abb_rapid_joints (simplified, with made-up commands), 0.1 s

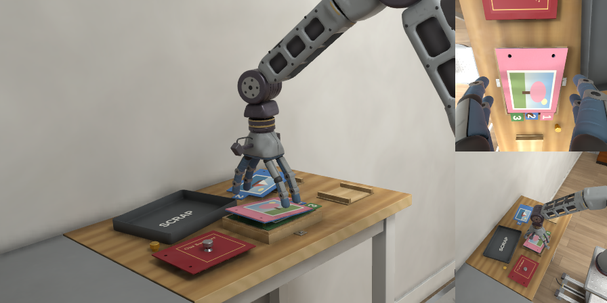R joints -12 21 107 0 52 12, 792 109 83, 0 0 -100, 100 0 0, 126, tips 19 -77 145, 18 77 145, -18 77 145, -18 -77 145. Torso joints 374. Base. Camera -68 998 492, 72 -65 -24, -68 -73 -6
MoveAbsJ [-12.4,21.0,107.3,-0.1,51.8,12.2], v10, fine, tool0;
g_MoveTo 126.1;
Set_thumb [18.7,-77.2,145.3];
Set_index [18.4,76.8,145.1];
Set_middle [-18.4,76.6,145.4];
Set_ring [-18.4,-76.7,145.1];
Set_torso [373.7];
Set_base [0.0,0.0,0.0];

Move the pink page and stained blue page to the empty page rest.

MoveAbsJ [-10.4,21.9,108.8,4.8,48.7,7.7], v200, fine, tool0;
Set_index [18.4,76.6,144.9];
Set_middle [-18.4,76.6,145.3];
Set_ring [-18.4,-77.1,144.7];
Set_base [-0.1,0.0,0.0];
